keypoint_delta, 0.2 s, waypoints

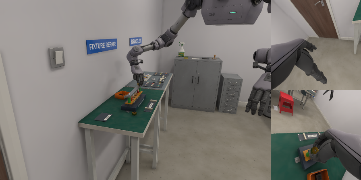R 34 356 1292, 1 100 0, 42 0 -91, 26, tips 15 26 125, 22 67 125, 5 67 125, -11 40 66, -27 38 60. L 481 270 645, 0 100 0, 79 0 62, 96, tips 15 12 123, 26 -105 124, 5 -106 125, -16 -106 122, -40 -102 103. Base. Camera 476, 0 30 95, 100 -1 0

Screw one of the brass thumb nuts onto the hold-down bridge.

R500500500512500486488500513t500504500i499496500m500496500r500500500l500500500 B500500500
